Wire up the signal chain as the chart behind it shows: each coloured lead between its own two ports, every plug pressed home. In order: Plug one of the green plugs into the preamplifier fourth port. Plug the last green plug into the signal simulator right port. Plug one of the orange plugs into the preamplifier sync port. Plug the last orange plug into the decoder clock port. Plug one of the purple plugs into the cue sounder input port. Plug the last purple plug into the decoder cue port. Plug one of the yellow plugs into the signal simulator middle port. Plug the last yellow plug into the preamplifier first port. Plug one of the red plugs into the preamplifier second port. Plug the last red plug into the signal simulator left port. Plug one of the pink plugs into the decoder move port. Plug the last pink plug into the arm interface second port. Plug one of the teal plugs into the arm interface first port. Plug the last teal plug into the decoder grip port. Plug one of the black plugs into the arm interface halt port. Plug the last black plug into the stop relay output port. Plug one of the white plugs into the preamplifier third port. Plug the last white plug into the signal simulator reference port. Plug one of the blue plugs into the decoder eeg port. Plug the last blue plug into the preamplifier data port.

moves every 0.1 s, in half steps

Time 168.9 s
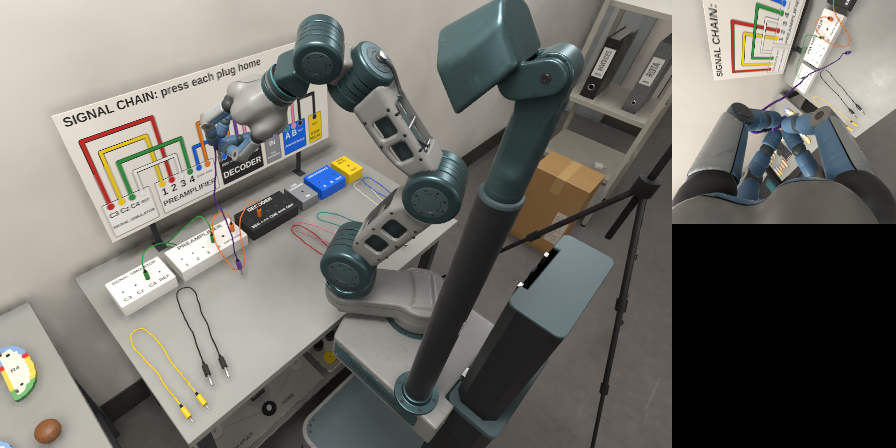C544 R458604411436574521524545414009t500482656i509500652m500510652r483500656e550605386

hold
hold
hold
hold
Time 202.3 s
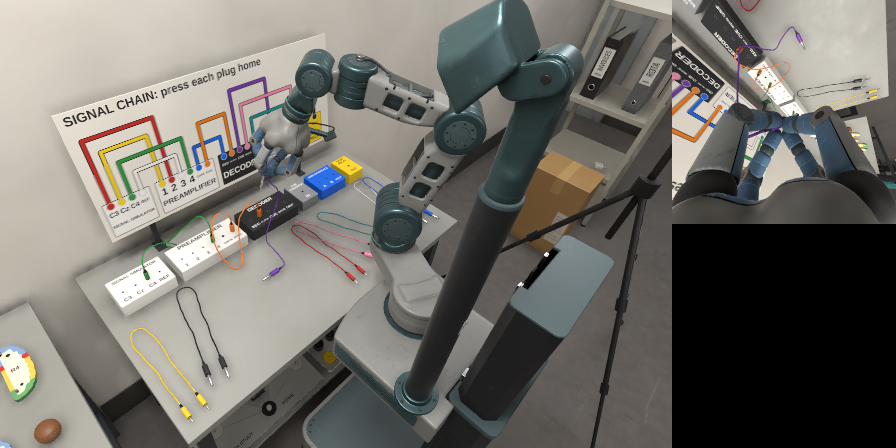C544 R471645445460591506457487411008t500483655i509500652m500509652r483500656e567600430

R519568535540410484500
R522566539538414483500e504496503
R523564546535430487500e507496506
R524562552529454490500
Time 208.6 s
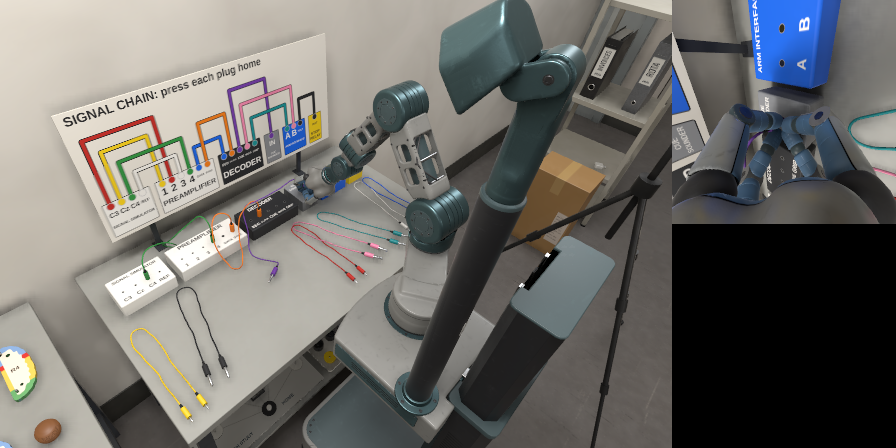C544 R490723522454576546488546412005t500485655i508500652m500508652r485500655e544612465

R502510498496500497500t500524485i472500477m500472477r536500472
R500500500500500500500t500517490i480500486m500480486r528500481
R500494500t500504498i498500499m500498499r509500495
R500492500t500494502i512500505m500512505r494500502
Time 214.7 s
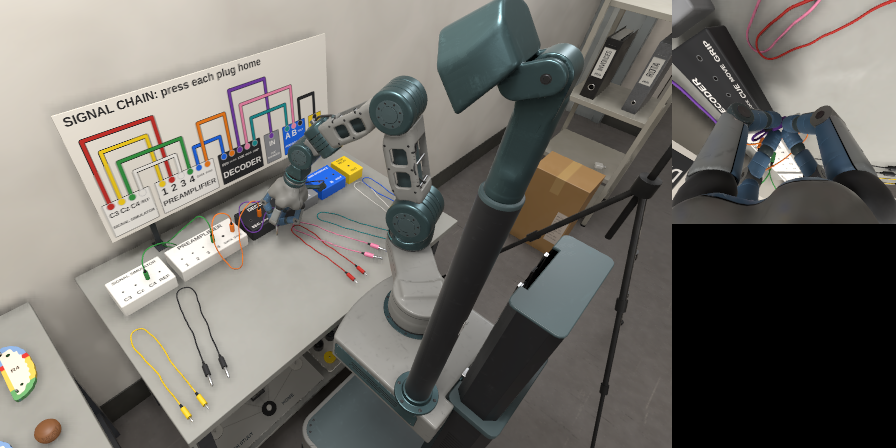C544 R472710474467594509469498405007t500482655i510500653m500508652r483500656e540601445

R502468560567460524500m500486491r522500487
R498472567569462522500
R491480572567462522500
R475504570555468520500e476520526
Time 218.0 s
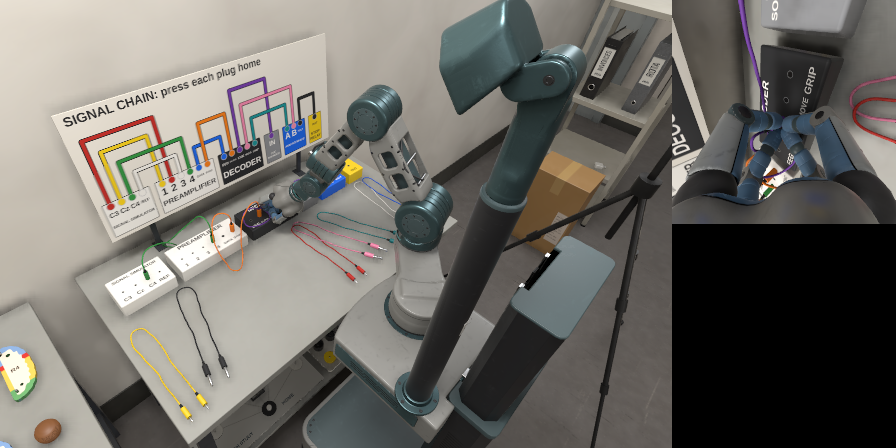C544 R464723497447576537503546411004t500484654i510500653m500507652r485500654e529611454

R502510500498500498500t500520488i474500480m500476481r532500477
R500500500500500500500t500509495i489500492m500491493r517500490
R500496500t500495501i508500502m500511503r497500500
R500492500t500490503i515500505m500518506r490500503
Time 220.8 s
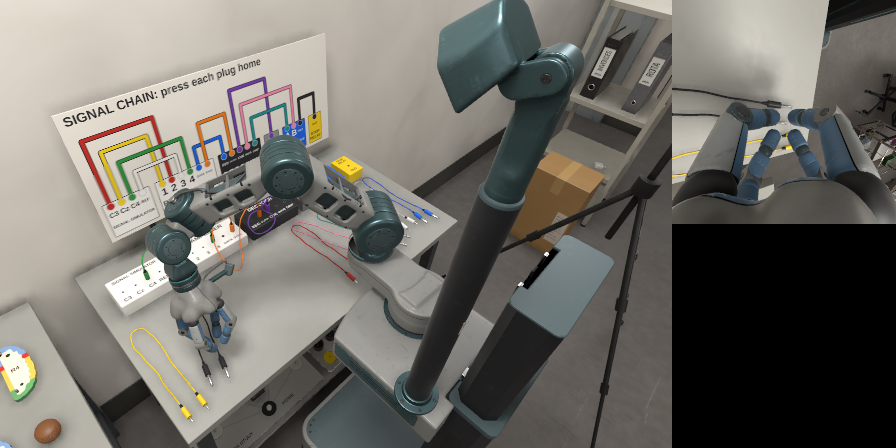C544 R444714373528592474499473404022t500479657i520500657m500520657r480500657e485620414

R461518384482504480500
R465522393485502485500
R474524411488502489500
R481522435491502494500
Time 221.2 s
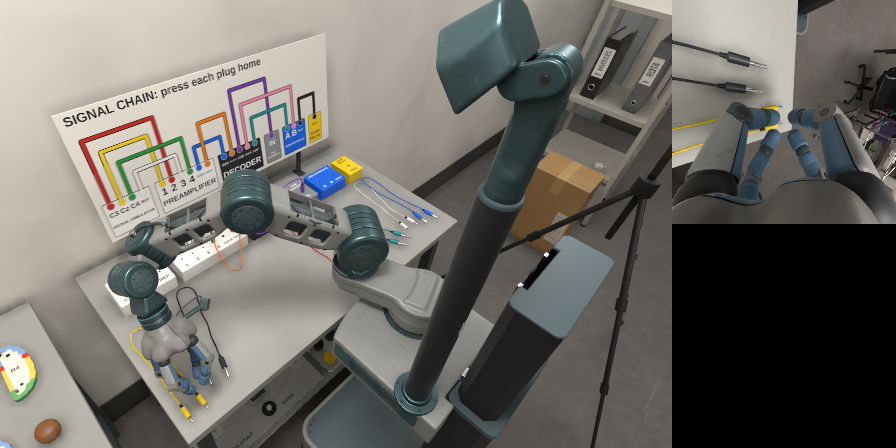C544 R437719352537586465494465407022t500479657i520500657m500520657r480500657e467631401

R489514465
R497504487
R498500498
hold
hold
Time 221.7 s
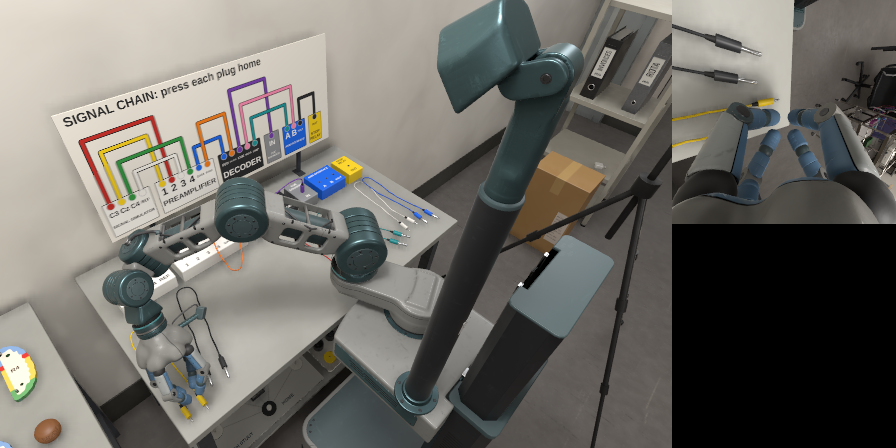C544 R436720349537586464494463407022t500479657i520500657m500520657r480500657e465634398

hold
hold
R507518506
R512538511
R515548515
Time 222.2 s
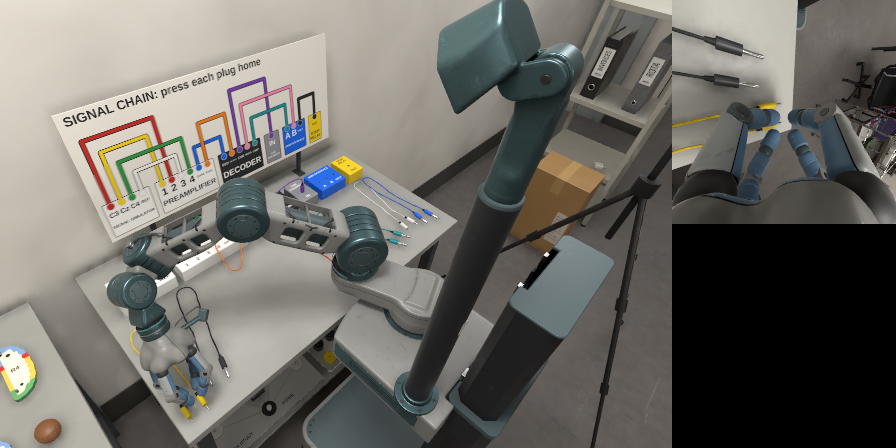C544 R438724350537586464494463407022t500479657i520500657m500520657r480500657e465635399

R512550513
R507544507
R504534503
hold
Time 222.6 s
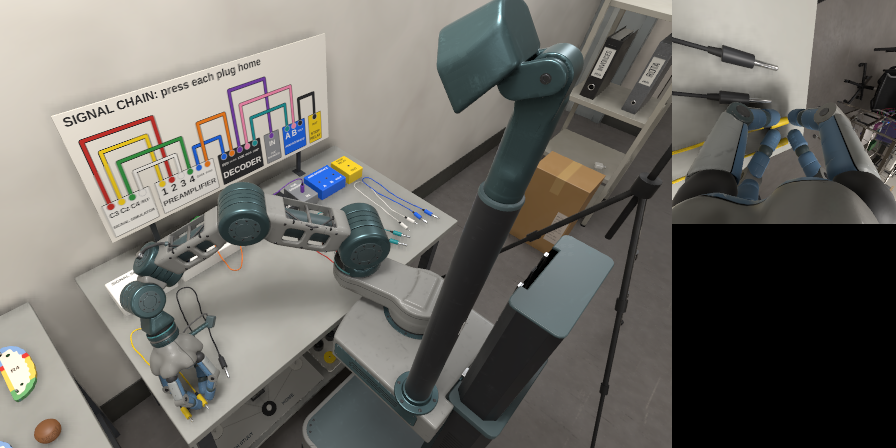C544 R439733351537586464494463407022t500480657i520500657m500520657r480500657e465639400

R500506500
R500504500t500499501
Ri499500500
Rt500504498i489500495m500489495r509500496
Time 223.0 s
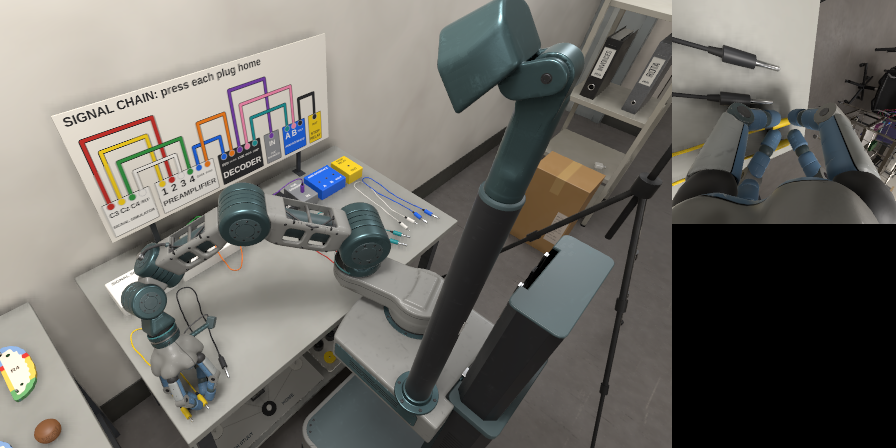C544 R439733351537586464494463407021t500481657i520500657m500520657r481500657e465639400

Rt500511494i479500489m500479489r519500490
Rt500515492i476500486m500476486r524500486
Rt500510495i487500493m500487493r517500491
Rt500504498i497500498m500497498r508500496
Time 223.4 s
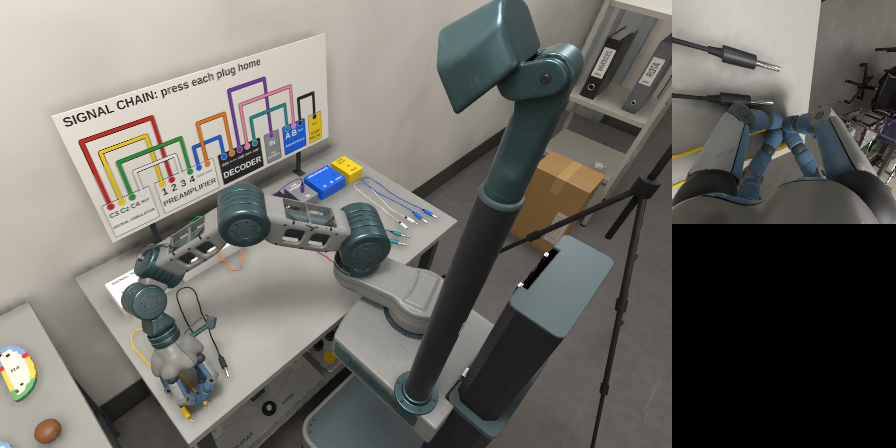C544 R439733351537586464494463407007t500484655i509500653m500510653r486500655e465639400

Rt500504499i498500499m500497499
Rt500508496i491500495m500490495r514500492
Rt500510496i489500494m500489494r515500492
Rt500510495m500489493r516500491
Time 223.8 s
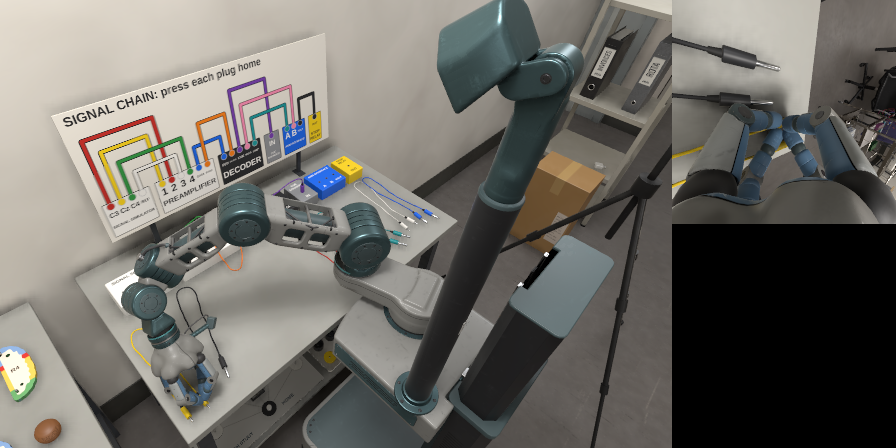C544 R439733351537586464494463407007t500484655i510500653m500510653r486500655e465639400

Ri489500494
hold
hold
R494480509502500500500
R486460520505500505500
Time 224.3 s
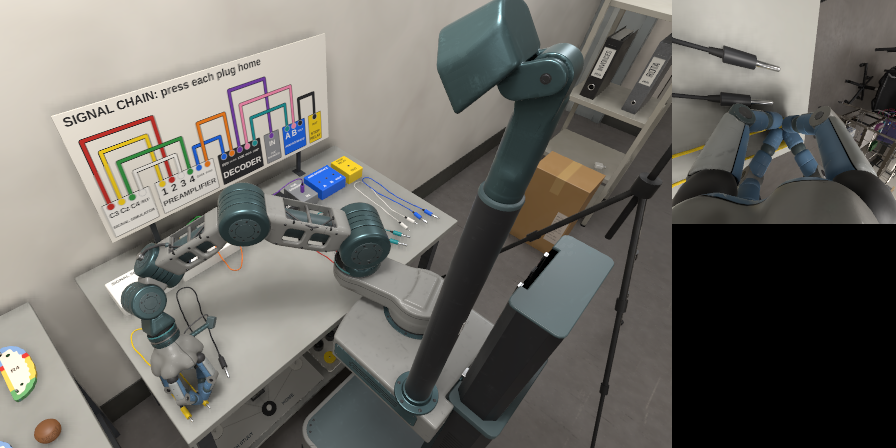C544 R439732352537586464494464407007t500484655i509500653m500510653r486500655e465638400

R469450541515500515500
R455450560525500528500t500511494i487500492m500487492r518500490
R442456572533500537500t500510495
R439460577540502545500t500513493i483500489m500483489r520500487
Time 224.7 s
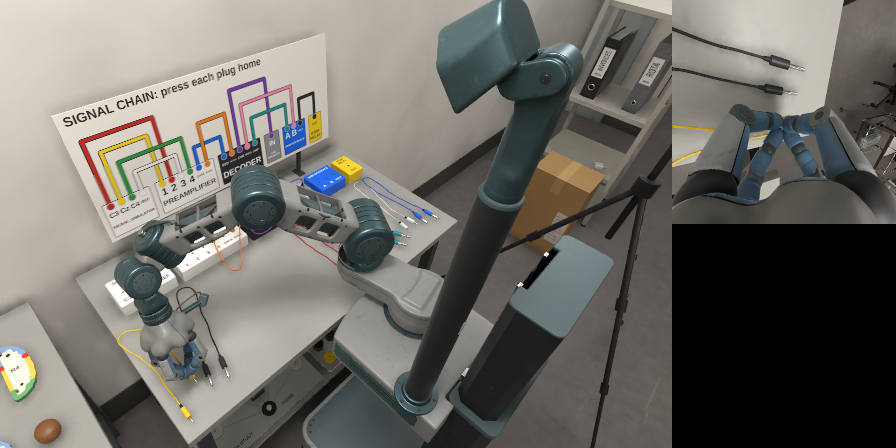C544 R429723364520596478499478402006t500485655i509500653m500510653r487500655e474629403

R442464574543502548500t500516491i479500486m500479486r524500484
R447468571545502548500t500518489i476500482m500475482r528500480
R449474569547500551500t500521487i473500479m500472479r531500477
R451476570547500551500t500523484i470500475m500469475r534500472
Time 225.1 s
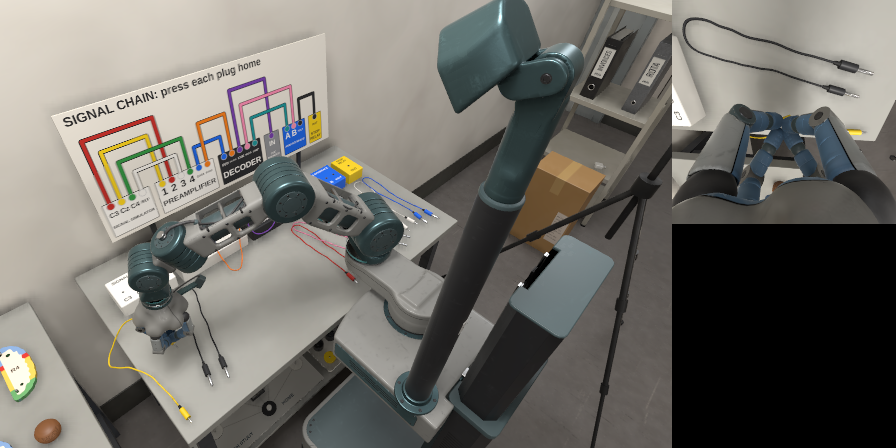C544 R417716380487599508500508400005t500485655i508500653m500509653r488500654e486622400

R451474570547502551500r533500473
R447474569547502551500
R445476570549502551500t500523485e506522462
R441478576547502549500e489538465
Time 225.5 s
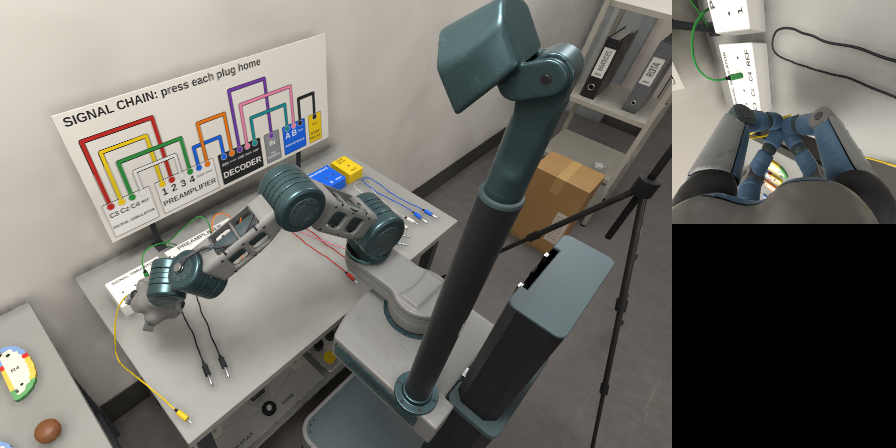C544 R405710395455581537491537408005t500485655i508500652m500509653r489500654e489623393

R436482583545502548500e477550473
R429490585543502548500
R433516576535500538500
R445538560523500525500
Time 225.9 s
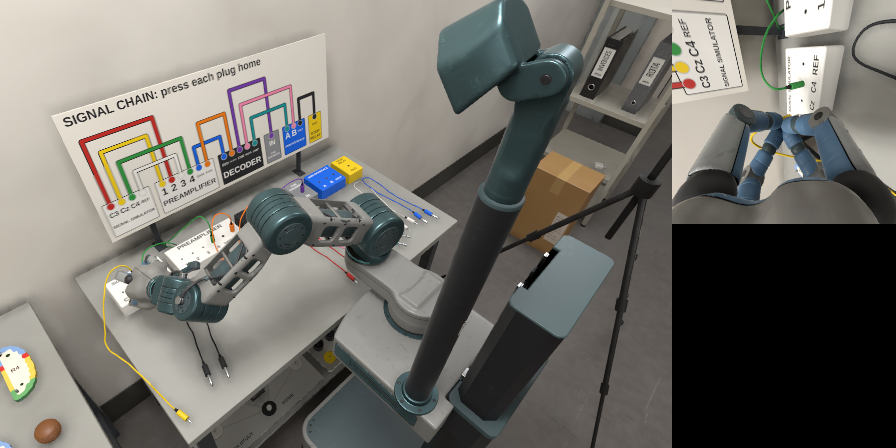C544 R390708413435551557475556421005t500485655i508500652m500509653r489500654e482634389

R465550540512500513500
R484548517
R495534503502498502500
R500520502t500521486i473500478m500472478r530500476
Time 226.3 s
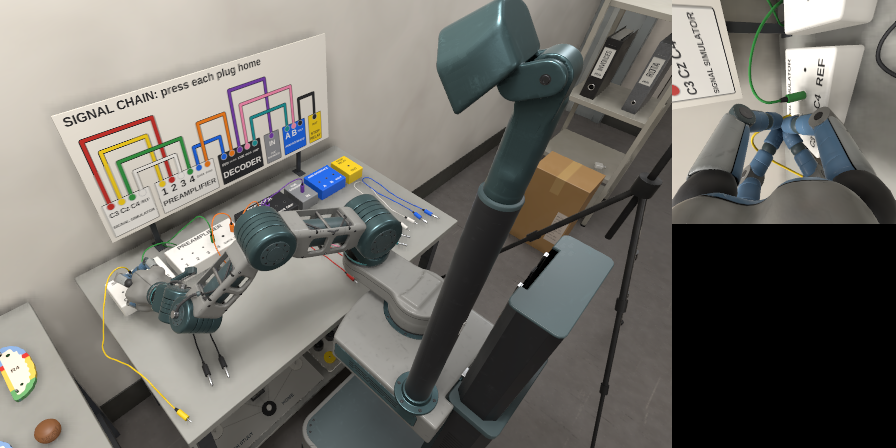C544 R385717418433544559472559424005t500485655i508500652m500509653r489500654e476644389

R500512500t500517490i480500485m500479485r524500483
R500512500t500511494i487500492m500486492r516500490
R500512498t500509496i490500494m500490494r513500492
R500512500
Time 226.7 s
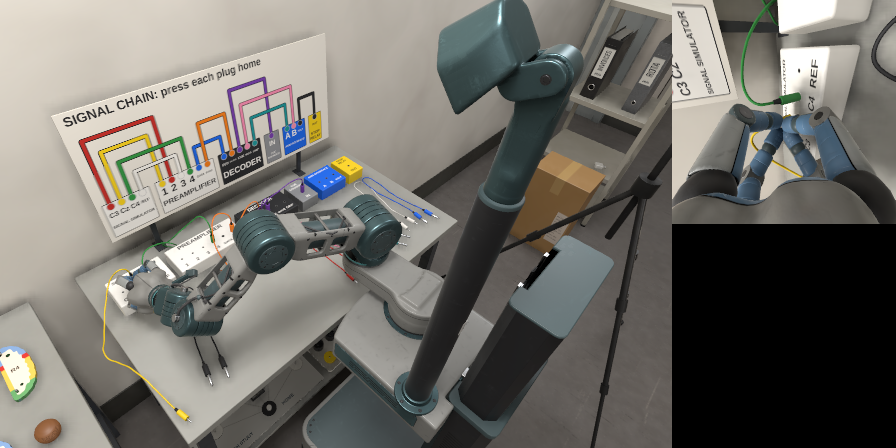C544 R385719418432544559472559424006t500485655i509500653m500510653r488500654e476645388

Rt500512494i485500491m500485490r517500489
Rt500515491i481500487m500481487r522500485
R502508500t500517490i478500484m500477484r525500482
Rt500520487i475500480m500474480r529500478
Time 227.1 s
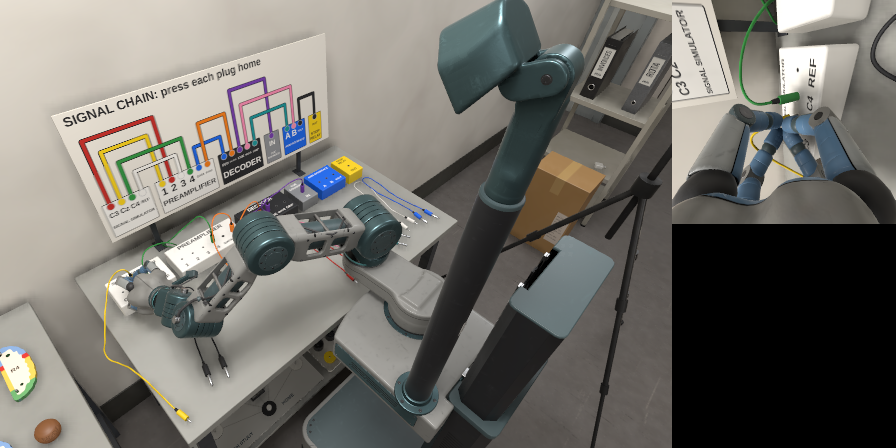C544 R385720418432543559472559424006t500485655i509500653m500509653r488500654e476646388

Rt500523485i472500477m500471477r532500475
Rt500524484i470500476m500469475r533500473
R502502502
R502492502i471500476
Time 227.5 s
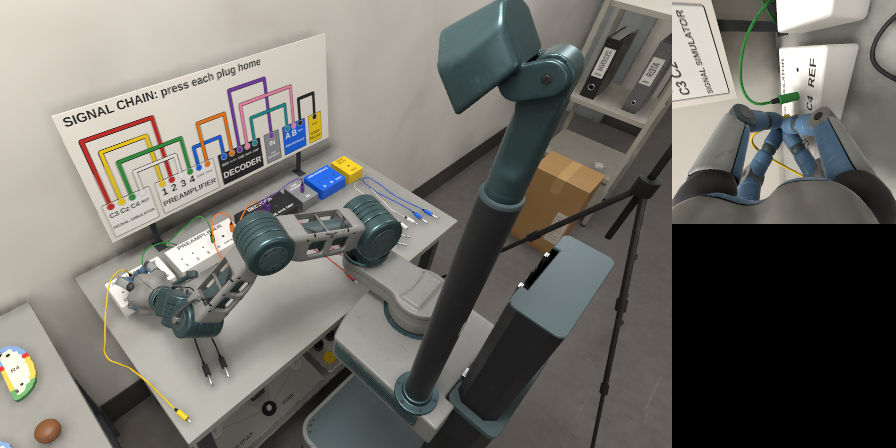C544 R385719418432543559472559424005t500485655i508500652m500509653r488500654e476646388

R500490502499502504500
R496494501498504512500t500519488i477500482m500475481r528500479
R496506499498504512500t500514492i484500489m500482488r520500486
R498510500498504508500t500509495i491500494m500489494r513500492
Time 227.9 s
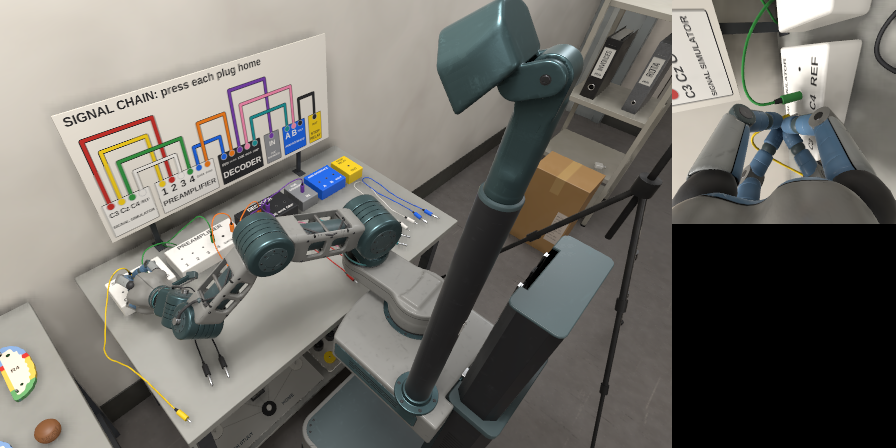C544 R385719418431540560467556424006t500485655i508500652m500509653r488500654e475647387

R500510500
R500510500
R500512502t500511495i487500493m500487492r515500491
Rt500514493i483500489m500482488r519500487
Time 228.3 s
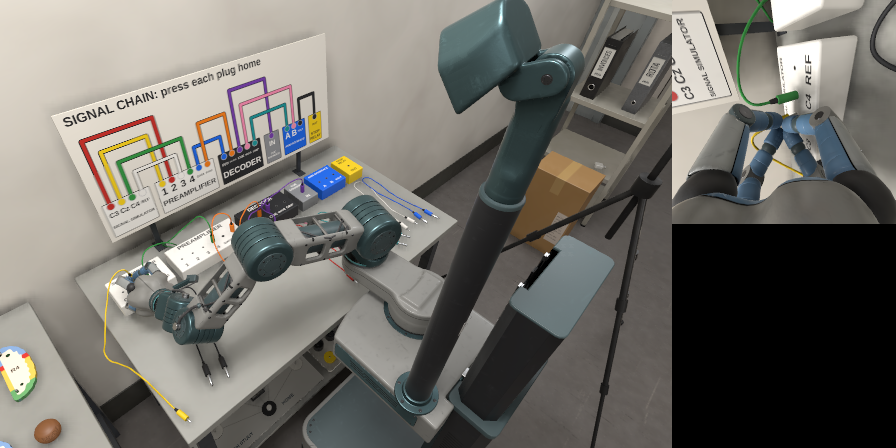C544 R384720418431539561465556424006t500484655i509500653m500510653r488500654e475649387

Rt500516491i479500486m500479485r523500484
R502508502t500519488i476500482m500475481r527500480
Rt500521486i473500479m500472478r530500477
R502506502t500524484i470500475m500469475r533500473
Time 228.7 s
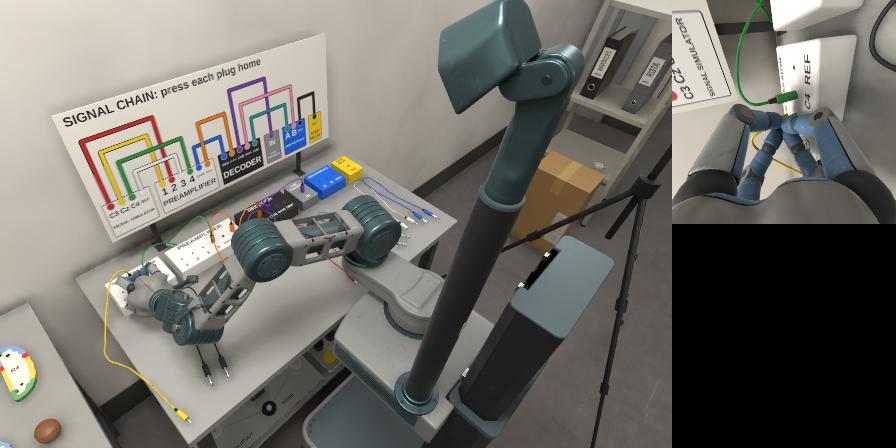C544 R384720418431539561465556425006t500485655i508500653m500509653r488500654e475649386

R502498502
R501490504
R501490504499500496500t500522486i473500479m500472478r531500476
R503496505t500517490i480500486m500478485r524500483
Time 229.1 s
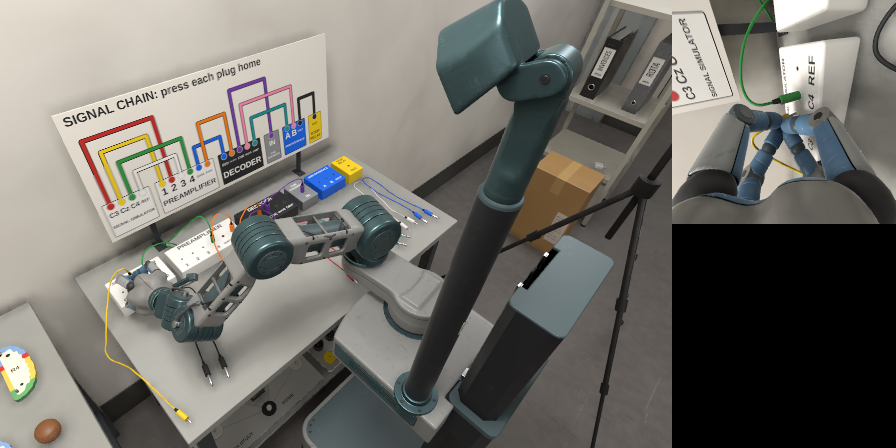C544 R385719418431540560466556424006t500485655i508500652m500509653r489500654e475647387

R502504502498498498500t500512494i487500492m500486491r516500490
R500510500t500509495i491500494m500489493r513500492
R500512500m500489493e500514502
R500510500
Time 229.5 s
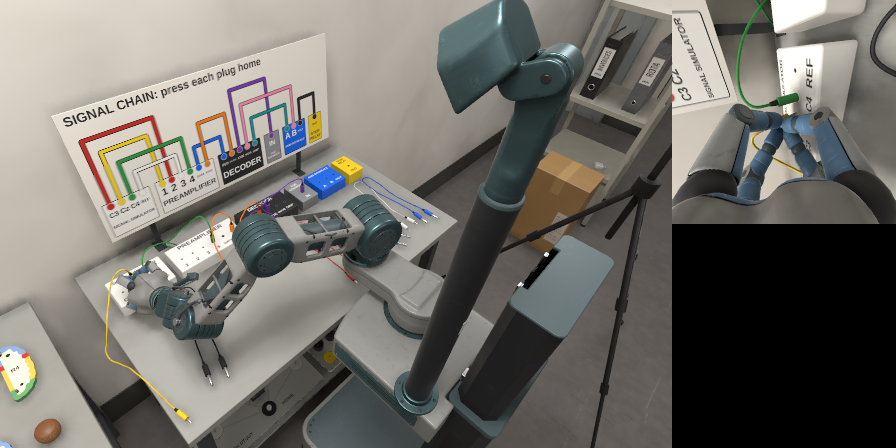C544 R385720419431541560467556424007t500484655i509500653m500510653r488500654e475648388

Rt500512494i485500491m500484490r517500489
R500510502t500515492i482500488m500480487r521500486
Rt500518490i478500484m500477483r525500482
Rt500520488i475500481m500473480r528500479
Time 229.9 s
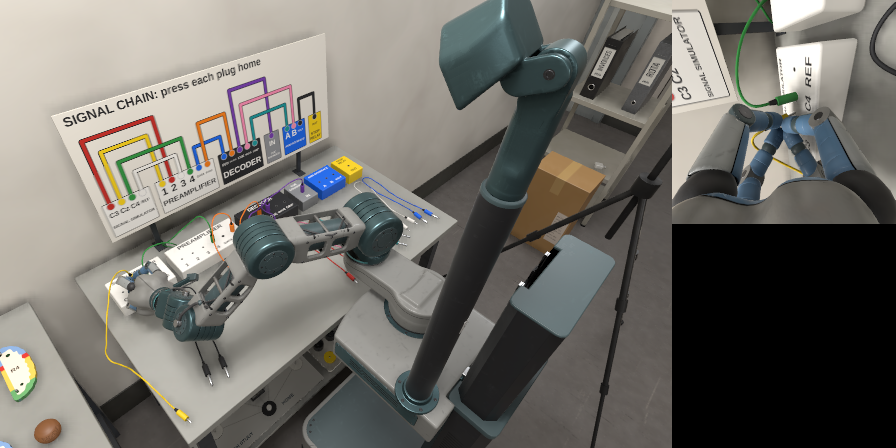C544 R385720418431540560467556424006t500484655i508500653m500510653r488500654e475648388

Rt500523485i472500477m500470476r532500475
Rt500524484i471500476m500469475r533500473
R502504502
R502494502
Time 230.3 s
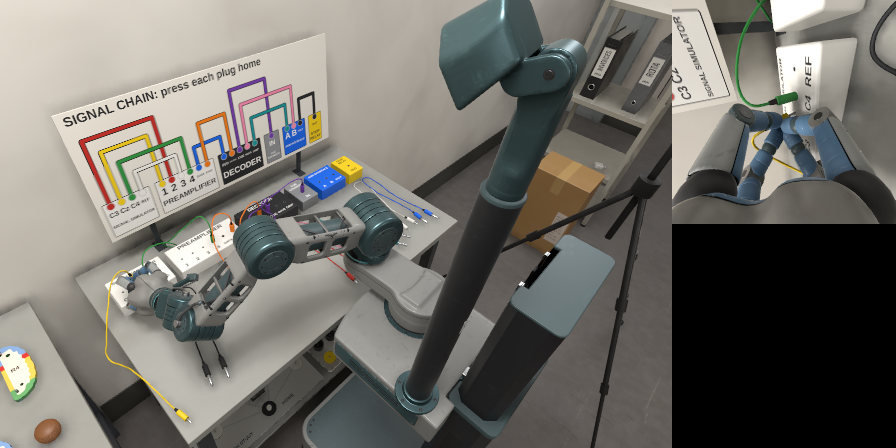C544 R385720418431541560467556424006t500484655i508500652m500509653r489500654e476648388

R502490500498502498500
R499492496496502499500t500522486i474500479m500472478r530500476
R500500492t500517490i480500486m500478485r523500483
R499508496t500512494i488500492m500486491r516500490
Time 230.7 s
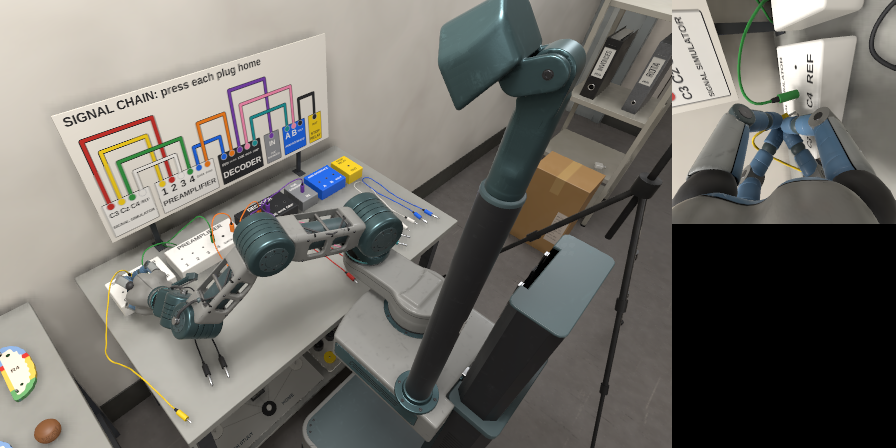C544 R385719418432542559467555423006t500484655i508500652m500509653r489500654e476647388

R500510500t500509495i491500494m500489493r512500492
R500510502
R502512500t500511495i488500493m500486492r515500491
Rt500514493i484500490m500482489r519500488
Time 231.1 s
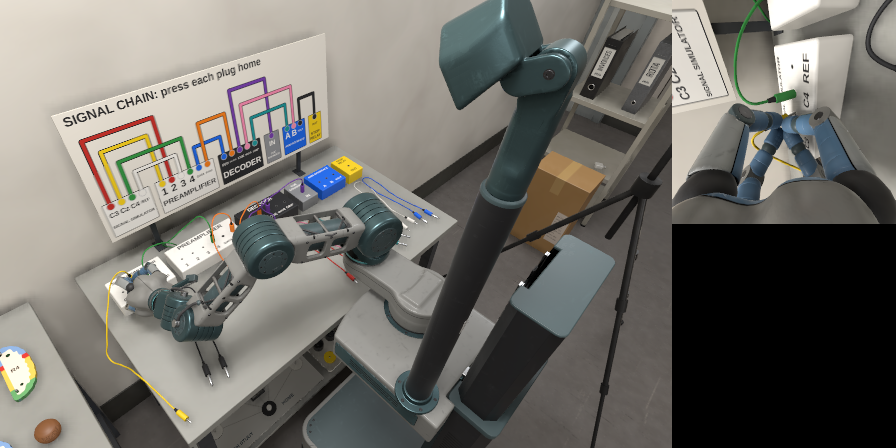C544 R385720417431542560467555423007t500484655i509500653m500510653r488500654e475648387

Rt500517491i480500486m500478485r523500484
Rt500519489i477500483m500475482r527500481
Rt500522486i474500479m500472478r530500477
R500506502t500524484i471500476m500469474r533500473
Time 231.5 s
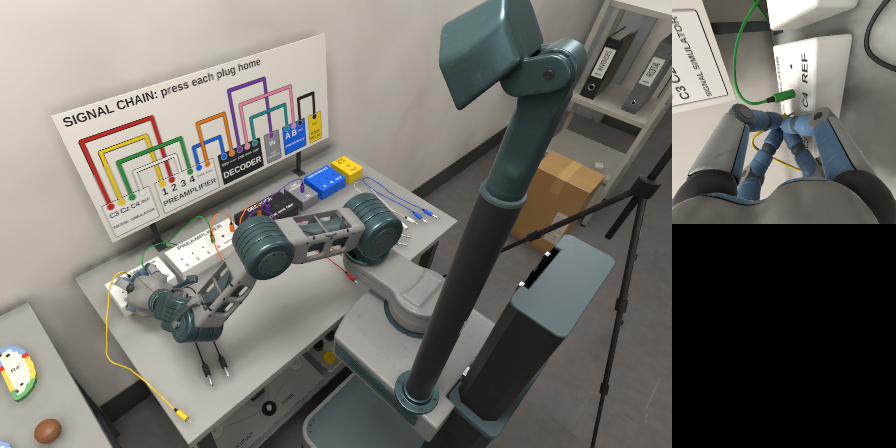C544 R385720417431542560467555423006t500484655i508500652m500510653r489500654e475648387

R500498502
R502490502496502501500
R502488502480514518500
R502492500465522532500t500520488i477500483m500475481r527500480
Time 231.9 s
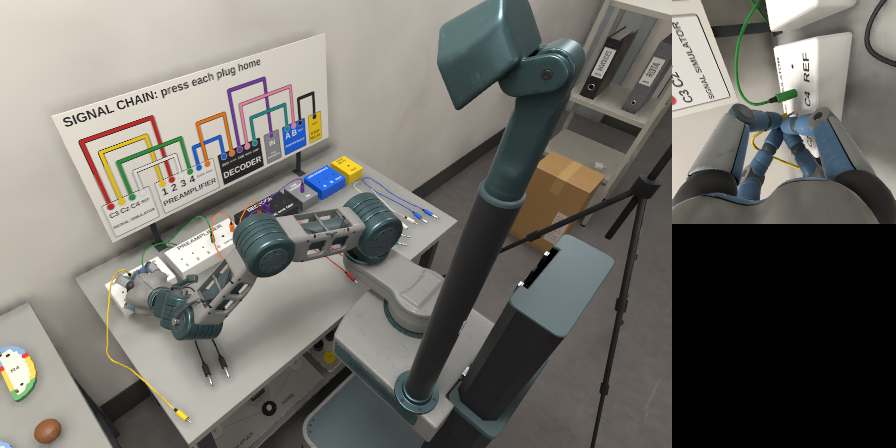C544 R385719418432542560461548422006t500484655i507500652m500509653r489500654e476647388

R500500500472518525500t500515492i484500489m500482488r519500487
R500504500t500517491i482500487m500479486r522500485
R498506500498500502500t500519489i478500484m500475482r526500481
R500510500t500515492i484500489m500481488r520500487
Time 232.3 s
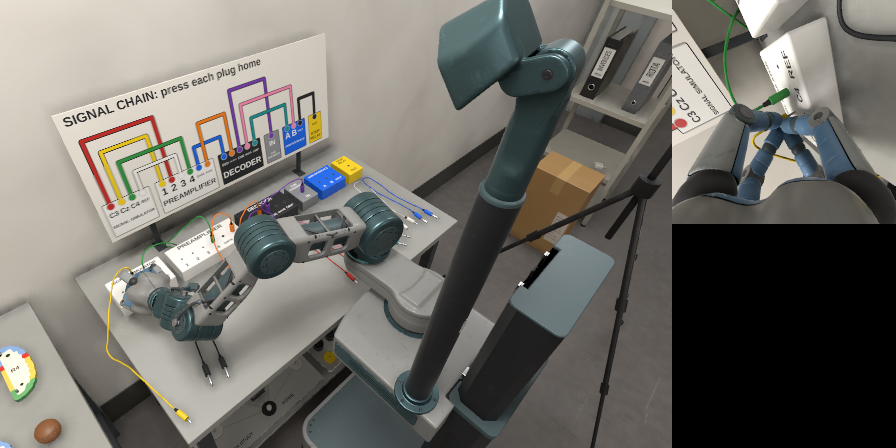C544 R385720418432542560450534420007t500484655i508500652m500510653r489500654e476648388

R502512500t500509495i491500494m500489493r512500492
R500512500
Rt500512493i487500491m500484490r517500489
R500508500t500515492i482500488m500480487r521500486
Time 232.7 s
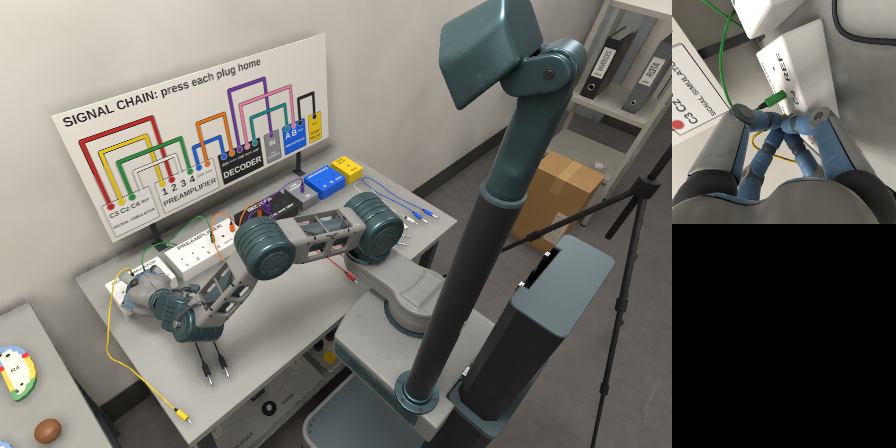C544 R385721418431542560450534420007t500484655i508500652m500510653r488500654e476649388

Rt500518490i479500485m500476483r525500482
Rt500520488i476500482m500473480r528500479
Rt500523485i473500478m500470476r531500475
R500500500t500524484i472500476m500468474r533500473
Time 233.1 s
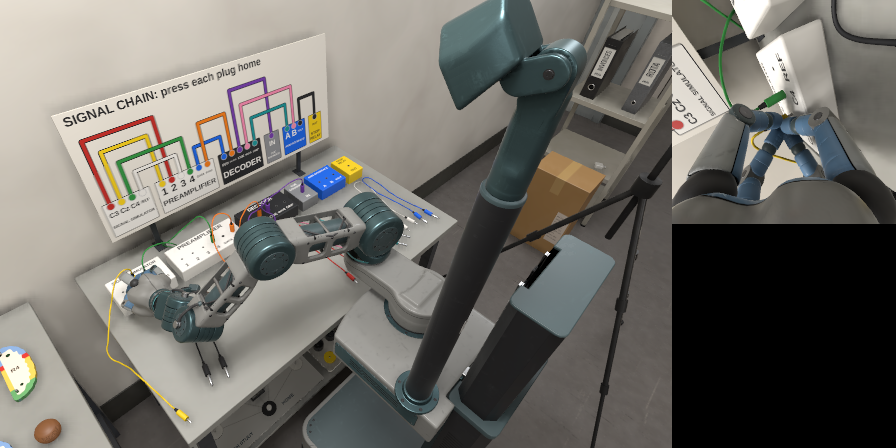C544 R385721418431542560450534420007t500484655i507500652m500510653r489500654e476649388

R500492500
R500486502508494489500i472500477
R497486505525482470500t500520488i478500483m500474481r527500480
R497492505527480467500t500515492i485500490m500481488r519500487
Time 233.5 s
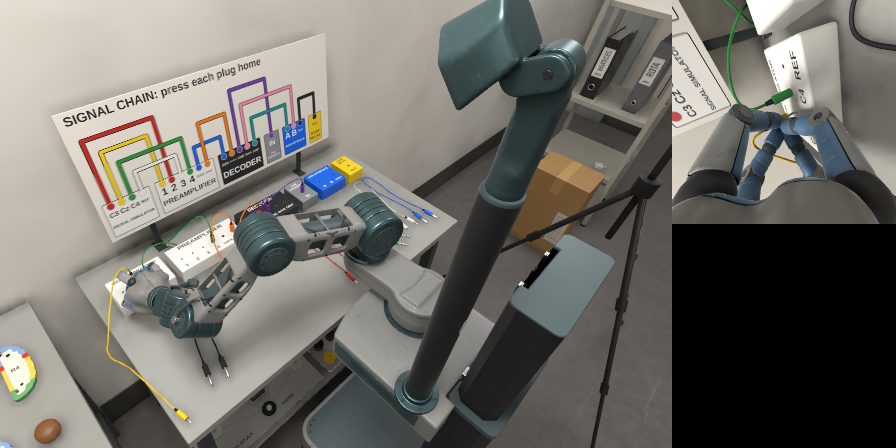C544 R384719418432544559459544420007t500484655i507500652m500510653r489500654e476646388

R497502504514488480500t500516491i482500488m500479486r522500485
R500506500t500519489i478500484m500475482r526500481
R500508500i479500484r525500482
R500510500500500500500t500513493i486500491m500483489r517500489
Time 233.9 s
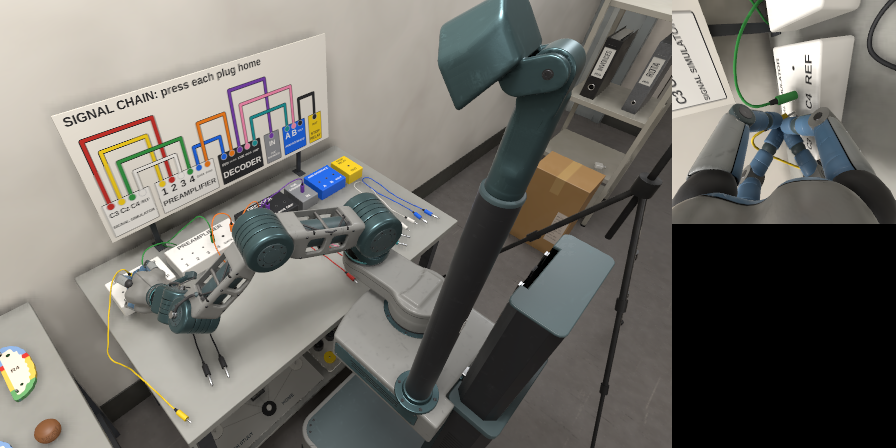C544 R384720418433546558468553421007t500484655i507500652m500510653r489500654e475645389

R500512500t500509495i492500495m500488493r512500492
R502514500t500511494i489500493m500486491r514500491
Rt500514493i485500490m500482488r519500488
Rt500517491i481500487m500478485r523500485
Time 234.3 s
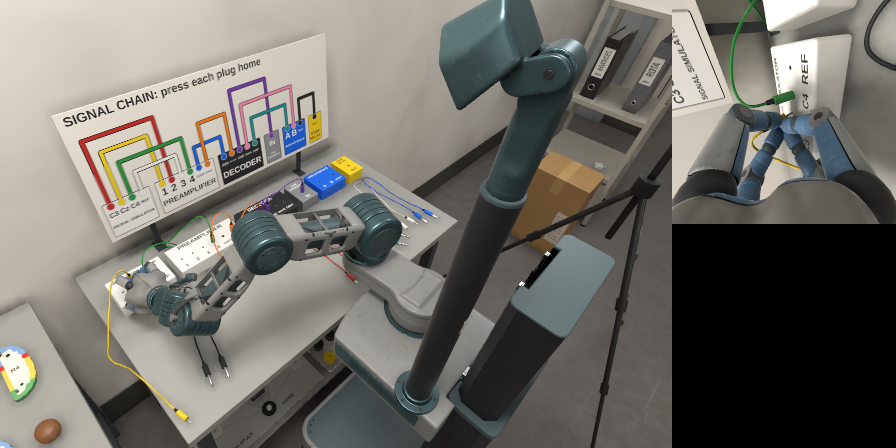C544 R384721418432545558467553422008t500484655i508500652m500511654r489500654e475646388

Rt500519488i478500483m500474481r526500481
Rt500522486i475500480m500471478r530500477
R501506504t500524484i472500476m500468474r533500473
R501500504i472500477e505504507
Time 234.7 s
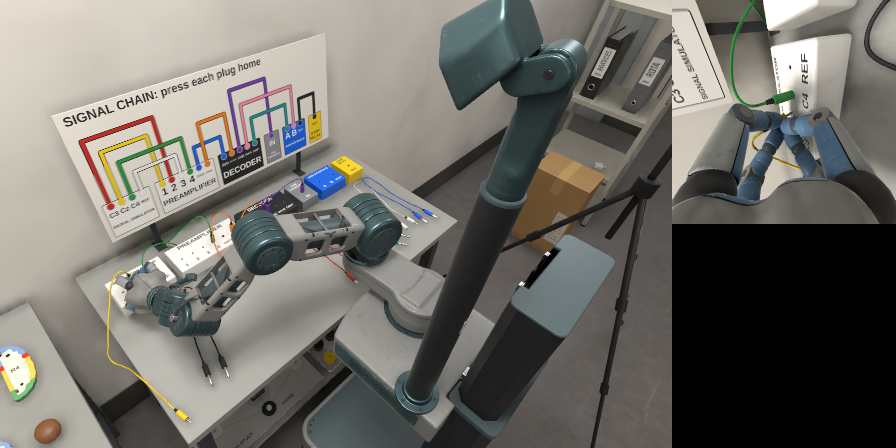C544 R384721418432545558467553422007t500484655i507500651m500510654r489500654e475646388

R502492502496504501500
R502488498477516522500
R503488495461528539500t500520488i478500484m500474481r526500480
R503498495469522530500t500515492i485500490m500481487r519500487
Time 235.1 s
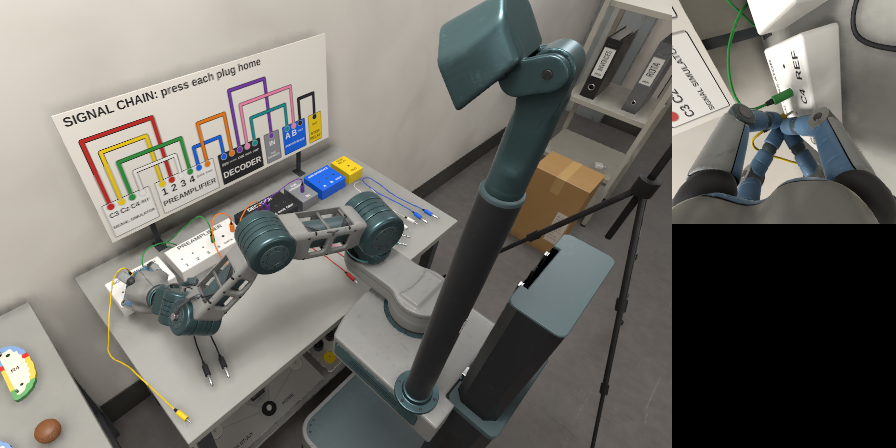C544 R385719418433544559453536419007t500484655i506500652m500510654r490500654e477647389

R500504498t500517491i483500488m500478485r522500485
R500508502t500520488i479500484m500474481r525500481
R500510500t500515492i485500490m500481487r519500487
R500512500t500510495i492500495m500488493r512500493
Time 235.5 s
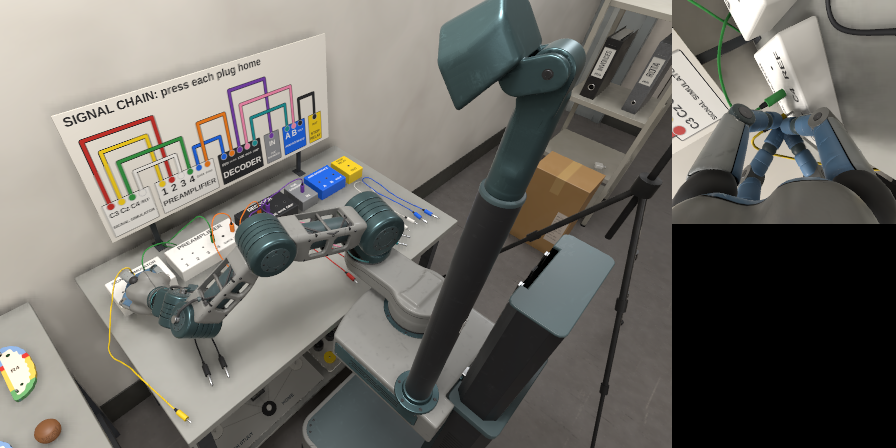C544 R385720418432544559448529419008t500484655i507500652m500510654r489500654e476648389

R500512500
Rt500513494i488500492m500483490r516500490
Rt500515492i484500489m500479486r521500486
Rt500518489i480500485m500475482r524500482
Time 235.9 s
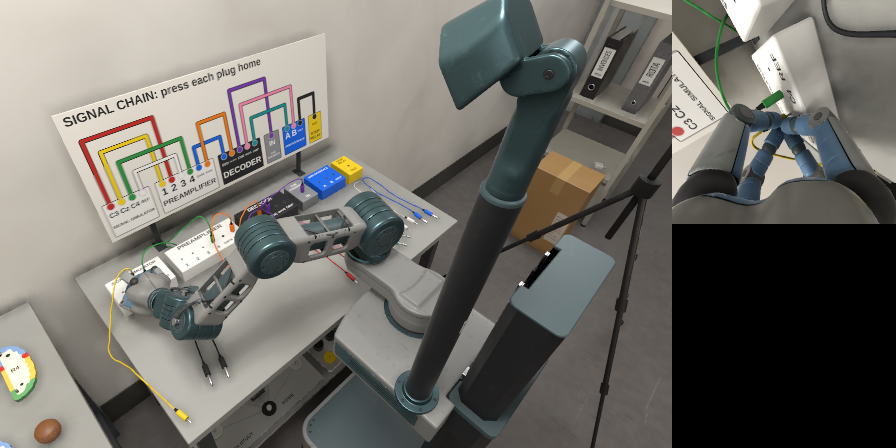C544 R385721418432544559448529420008t500484655i507500652m500511654r489500654e476649388

Rt500521487i477500482m500472479r528500479
Rt500523485i474500479m500469475r531500475
R500506500493500493500t500524484i473500477m500468474r532500473
R500506500485500483500
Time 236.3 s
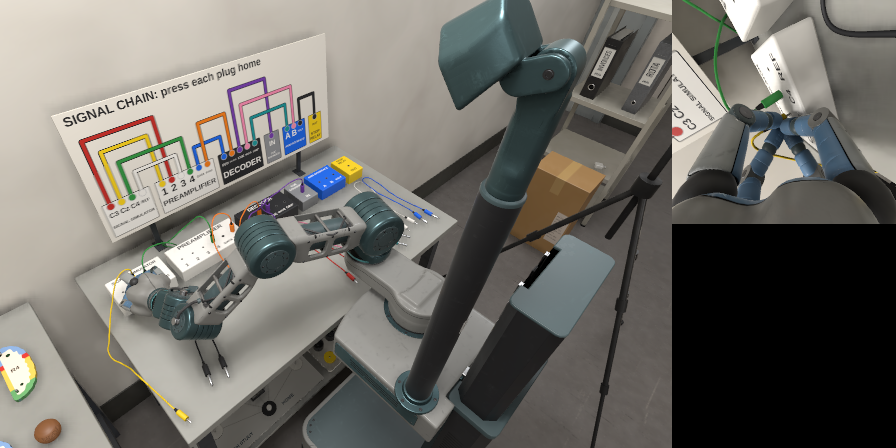C544 R385721417433545559448528419007t500484655i506500651m500510654r489500654e476648389

R502506500480500478500
R502508500477500475500
R502510498482498478500
R502512498491498486500
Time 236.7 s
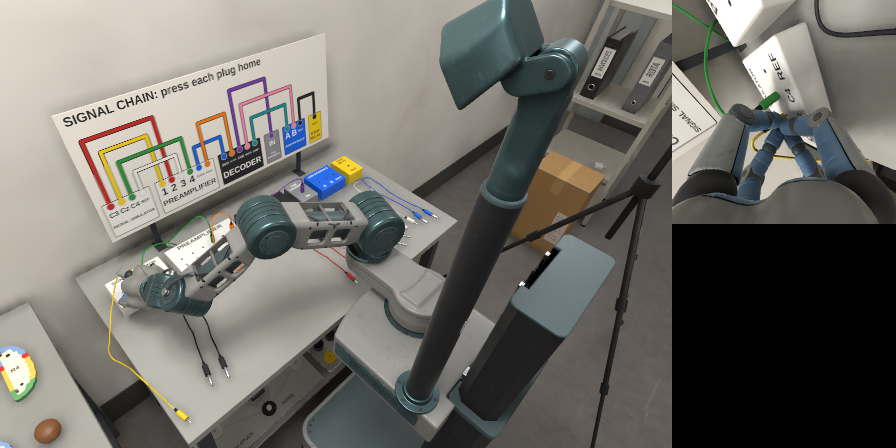C544 R384721417441562551452524416008t500484655i506500651m500510654r490500654e476641395

hold
hold
R502510500i475500479r530500475
R502508500t500518489i483500488m500477483r522500484
R502502500t500505497i501500500m500495496r504500497
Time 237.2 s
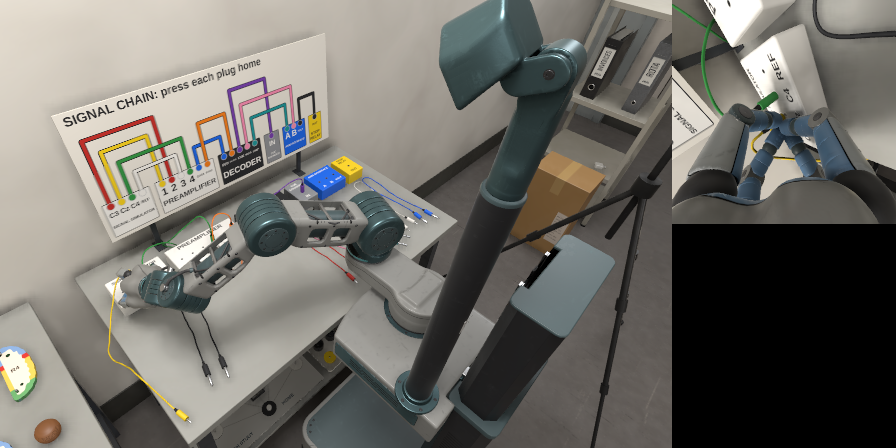C544 R385722417442564551453524415008t500484655i505500650m500511654r490500653e476640395

R502496500497498493500t500495501i515500506m500510503r489500503
R499484506496486479500t500494502i516500506m500511503r487500504
R496472511493474464500t500493503r486500505
R495472513491468455500t500497502i507500503m500505502r492500503
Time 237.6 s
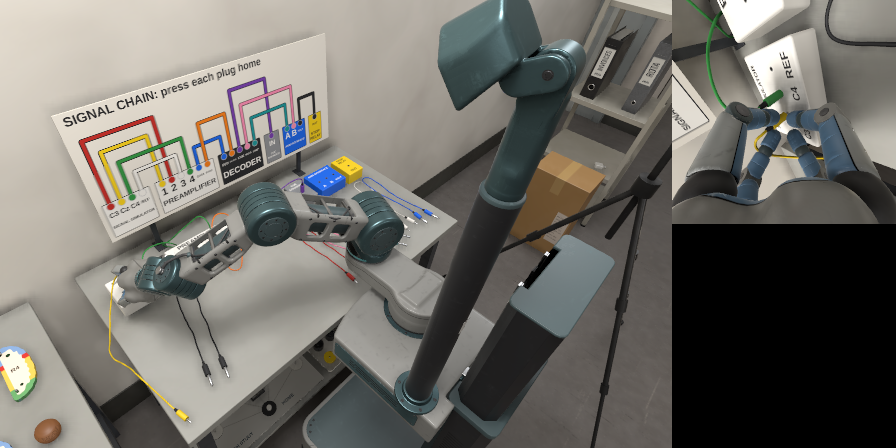C544 R385719418447573544465528411023t500478657i520500656m500520656r479500657e477635400

R494478511491466453500t500504500i498500501m500497501r503500501
R492482511494464452500t500505500
R491486512493466456500t500505500i495500500m500495500r506500500
R494492507494480472500t500505500i495500500m500495500r505500500
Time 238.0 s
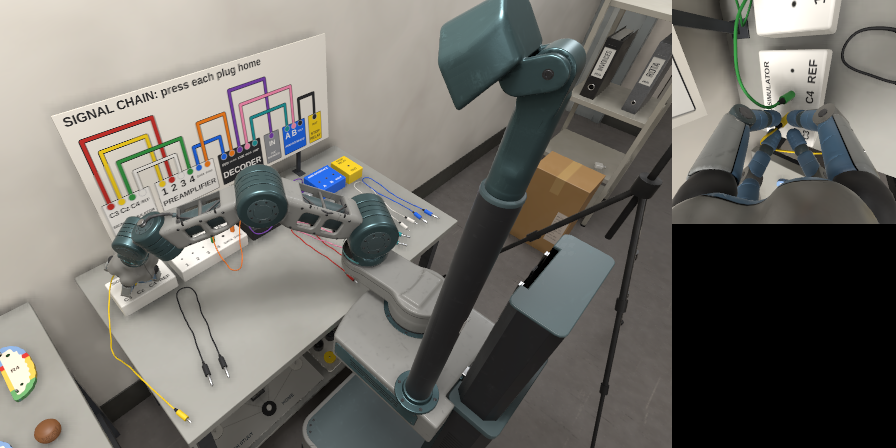C544 R384716420466589529498530405017t500482658i518500657m500518657r482500658e472632406

R498498502498492489500t500505500i496500500m500495500r505500500
Rt500505500i495500500m500495500r501500500
Rt500501500i495500500m500495500r499500500
Rt500500499i495500500m500495500
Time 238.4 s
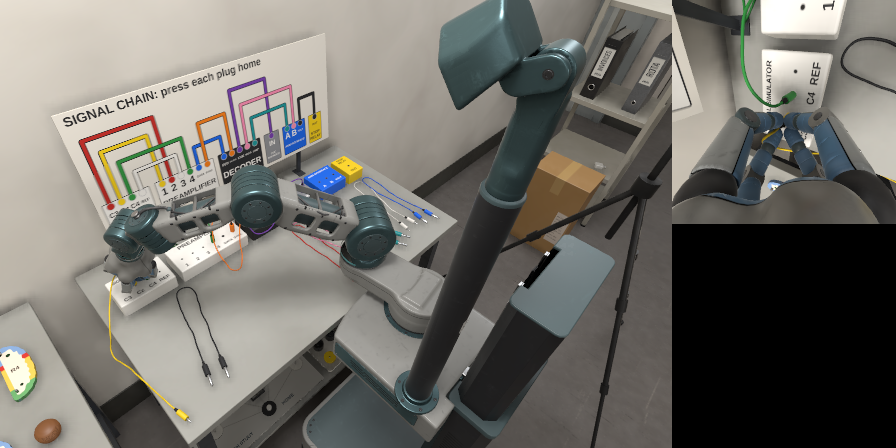C544 R384716420469591527503529404008t500486658i513500657m500512658r484500658e470633407

R500502502i495500500m500495500
Ri494500500m500494500
R500502500i493500499m500493499
R500506500i492500499m500496499
